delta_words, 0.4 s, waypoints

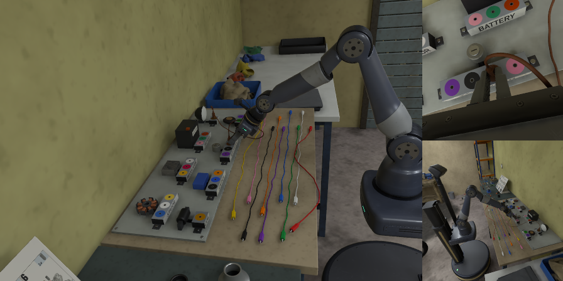R 15 638 1202, -61 76 22, 32 -1 95, 12. Base. Camera 684, -5 46 88, 99 11 0

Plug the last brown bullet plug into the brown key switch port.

R right 1 up 1 tipaway 0 open 15 B500500500
